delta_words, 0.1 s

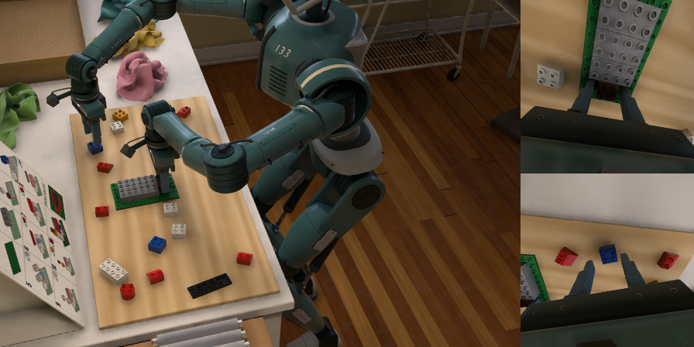R -417 1167 1489, 0 100 0, -57 0 82, 46. L -216 1198 1342, 0 100 0, -31 0 95, 44. Base. Camera 2035, 2 66 75, 100 -3 0

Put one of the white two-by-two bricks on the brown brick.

R right 0 L up 13 near 2 tipaway 0 B500500500
